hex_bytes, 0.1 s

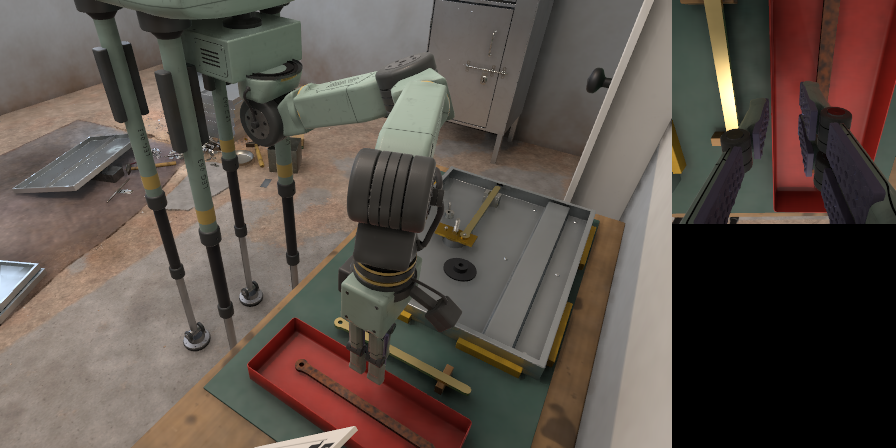R 53 460 326, 0 100 0, -57 0 -82, 22. Base. Camera 1346, 1 61 79, 100 -1 0

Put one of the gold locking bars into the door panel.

8077638027FA80C7E6D00800800800
